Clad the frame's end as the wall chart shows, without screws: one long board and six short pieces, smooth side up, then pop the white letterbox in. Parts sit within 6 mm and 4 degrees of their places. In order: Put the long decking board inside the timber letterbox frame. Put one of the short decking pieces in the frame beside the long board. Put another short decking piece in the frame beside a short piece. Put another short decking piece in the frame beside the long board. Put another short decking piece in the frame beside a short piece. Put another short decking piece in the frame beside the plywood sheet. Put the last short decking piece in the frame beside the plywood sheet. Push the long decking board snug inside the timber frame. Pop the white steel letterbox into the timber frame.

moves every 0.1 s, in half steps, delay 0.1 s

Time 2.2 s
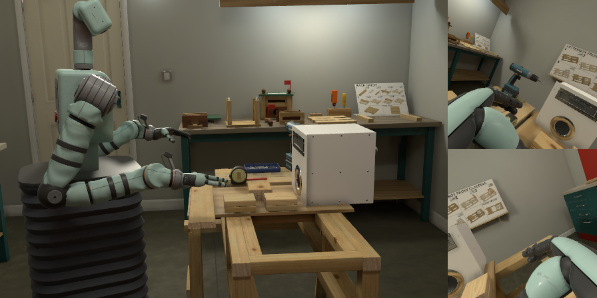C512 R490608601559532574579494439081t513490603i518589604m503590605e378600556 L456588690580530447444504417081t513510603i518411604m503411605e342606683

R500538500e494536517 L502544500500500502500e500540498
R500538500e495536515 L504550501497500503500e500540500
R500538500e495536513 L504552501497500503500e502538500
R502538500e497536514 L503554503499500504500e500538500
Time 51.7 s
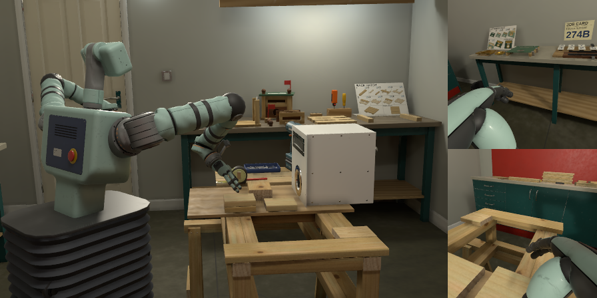C512 R512622643565576503505500400081t513481599i517598599m503598601e506547614 L331597761454579541566500575081t513531589i517390590m503389591e323530715

R501532496502500500500
R500542498
R502546500
R501538504
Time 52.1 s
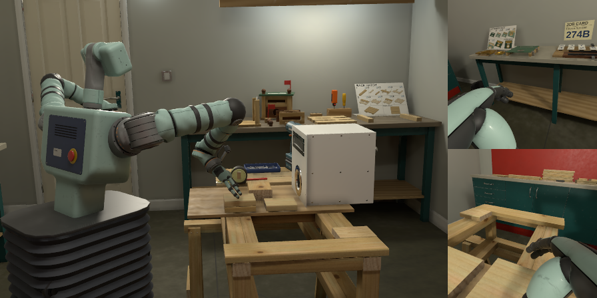C512 R512629643564576503504500400081t513481599i517598599m503598601e507553615 L331598761454579541566500575081t513531589i517390590m503389591e323530715

R498524510
R499510506
hold
hold
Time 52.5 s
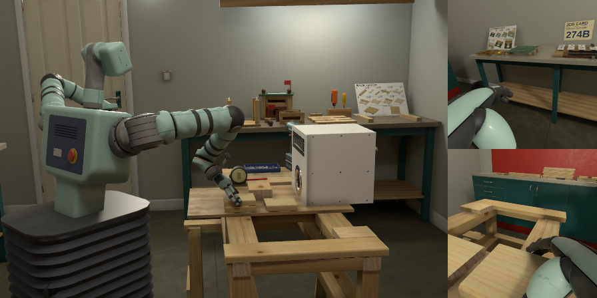C512 R512635645564576503504500400081t513481599i518598599m503598601e506558617 L331598761454579541567500575081t513531589i517390590m503389591e323530715

hold
Ri500499501
R501500496
hold
hold
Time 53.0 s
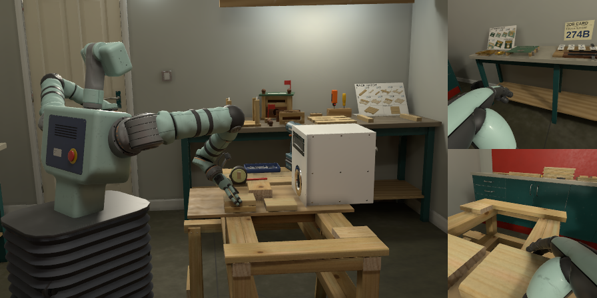C512 R512636644564576503504500400081t513481599i518598599m503598601e506558617 L331598761454579541566500575081t513531589i517390590m503389591e323530715

hold
Rt500505503i500498501m500494503
hold
Rt500506503m500494503
Rt500509503m500499500
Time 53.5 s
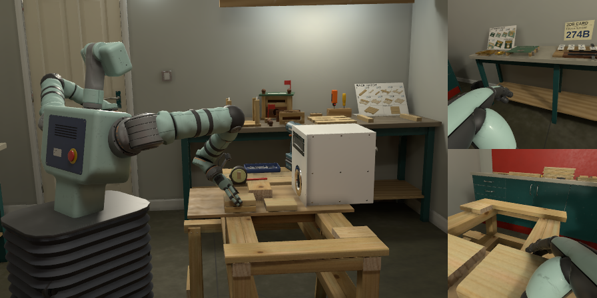C512 R512636644564576503505500400081t513485601i518596600m503594603e506558617 L331598761454579541566500575081t513531589i517390590m503389591e323530715

Rt500508503
Rt500503501m500501499
Rt500513503i500491503m500494501
Rt500528503i500481505m500487502
Rt501541500i499474505m500482502
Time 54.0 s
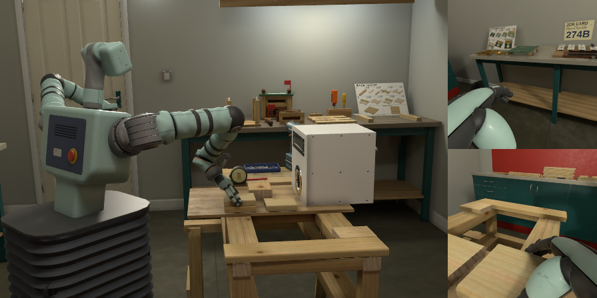C512 R512636644564576503505500400081t513492604i518594601m503593603e506558617 L331598761454579541566500575081t513531589i517390590m503389591e323530715

hold
Rt501537500m500483502
Ri499475505m500482502
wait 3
R503488497
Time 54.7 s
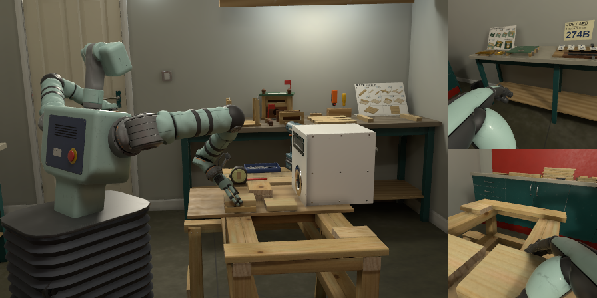C512 R512635644564576503505500400081t513495605i518593602m503593603e506558617 L331598761454579541566500575081t513531589i517390590m503389591e323530715

R506476493
R520470482
R537470469
R554474450
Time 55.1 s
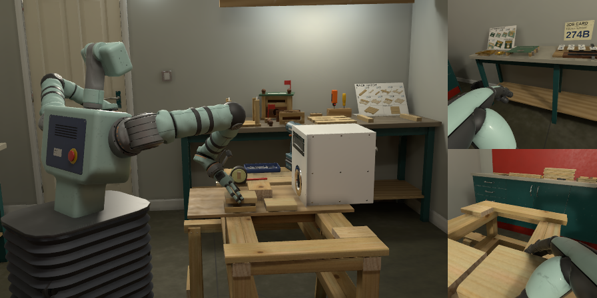C512 R514632643564577503505500400081t513494605i517593602m503593603e507554615 L331598761454579541566500575081t513531589i517390590m503389591e323530715

R565480434
R571488427t500537500m502482502
R571490427500500500500e521490421
R573490430
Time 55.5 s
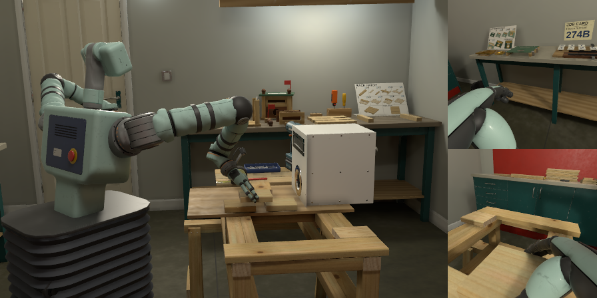C512 R528628630564577504505501400081t513494605i517593602m503593603e512549600 L331597761454579541566500575081t513531589i517390590m503389591e323530715

R578490433
R585492441
R587494447
R591498456
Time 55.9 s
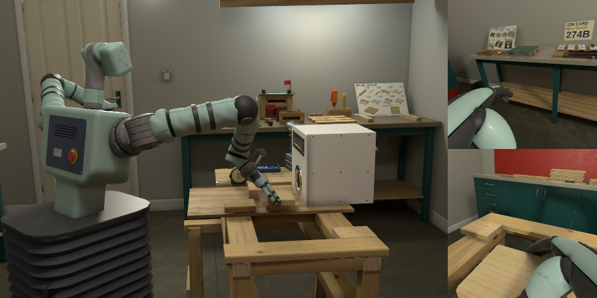C512 R545627616564577504505501400081t513494605i518593602m504593604e515547584 L331597761454579541566500575081t513531589i517390590m503389591e323530715

R595500468
R597502476
R598502484
R599506489
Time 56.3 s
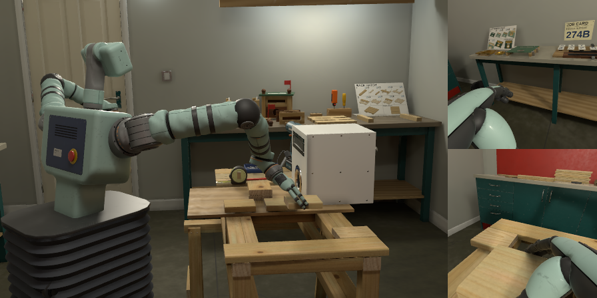C512 R567628609564577503504500400081t513494605i518593602m504593604e516550579 L331597761454579541566500575081t513531589i517390590m503389591e323530715

R599510489
R587518486
R573524485
R552524487
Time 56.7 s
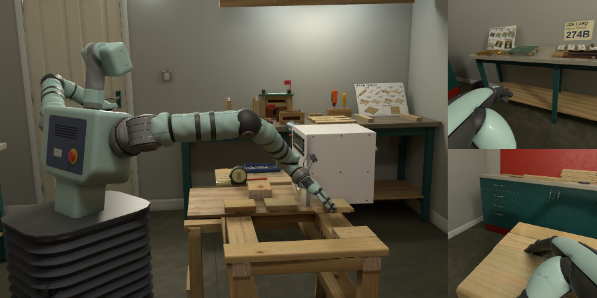C512 R588631606564577503504500400081t513494605i518593602m504593604e516559583 L331597761454579541567500575081t513531589i517390590m503389591e323530715

R529520488
R510510494
R500500498
hold
